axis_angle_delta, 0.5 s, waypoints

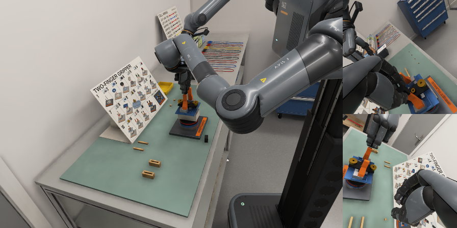R 478 -323 253, 0 0 -100, 70 71 0, 14, tips 17 31 123, 25 62 124, 6 62 124, -13 40 66. L 462 -104 240, 0 -3 -100, 30 95 -3, 9, tips 17 -34 123, 25 -60 124, 6 -60 124, -13 -42 57. Base. Camera 425 713 660, 11 -83 -55, -99 -7 -9

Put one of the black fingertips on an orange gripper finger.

right position: 0.0 0.0 0.0; gripper: 1.4; thumb: 0.0 0.0 0.0; index: 0.0 0.0 0.0; middle: 0.0 0.0 0.0; ring: 0.0 0.0 0.0
left position: 0.1 -0.1 -0.9; rotation: -0.55 0.17 -0.82 1.2; gripper: 0.0; thumb: 0.2 -1.9 -0.7; index: -0.1 1.0 -0.4; middle: 0.0 0.7 -0.3; ring: 0.0 0.1 0.0
base: 0.0 0.0 0.0
